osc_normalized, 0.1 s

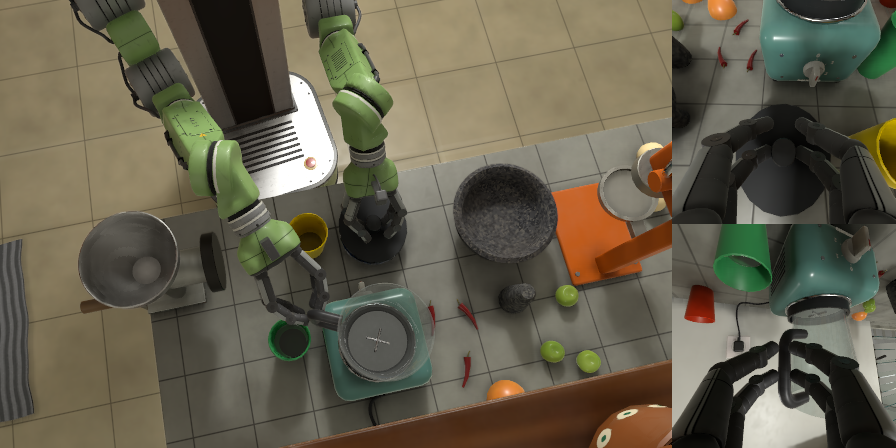R 729 -34 1162, 87 24 -44, -26 97 1, 10, tips 18 -13 147, 18 13 146, -18 14 147, -18 -14 147. L 609 130 1027, 58 -7 -81, -13 -99 0, 23, tips 18 20 147, 18 -19 146, -18 -20 146, -18 20 146. Camera 853 -33 2043, -26 9 -96, 33 94 0

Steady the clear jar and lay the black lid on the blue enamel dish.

[0.000, 0.000, 0.000, 0.000, 0.000, 0.000, 0.84, 0.000, 0.000, 0.000, 0.000, 0.000, 0.000, 0.000, 0.000, 0.000, 0.000, 0.000, 0.000, 0.002, 0.000, -0.013, 0.000, 0.000, 0.000, 0.63, 0.000, 0.000, 0.000, 0.000, 0.000, 0.000, 0.000, 0.000, 0.000, 0.000, 0.000, 0.000]
